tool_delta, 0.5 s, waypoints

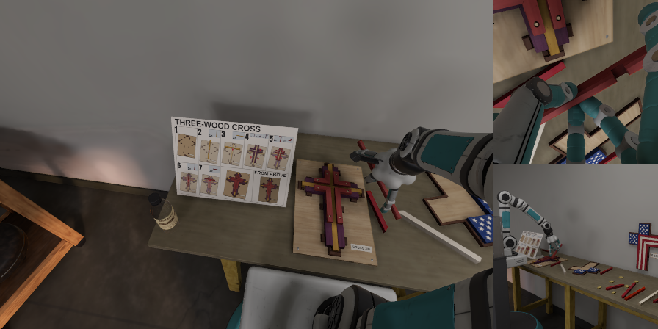R 389 580 396, 17 92 36, 94 -26 23, 7, tips 0 -11 146, 89 -29 145, 7 10 146, -7 10 146, -89 -29 145. Base. Camera 705, 0 80 61, 100 0 0

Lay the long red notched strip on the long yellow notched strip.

R506394505525463544493t500521486i500500500m494484490r506483489l500500500 B500500500
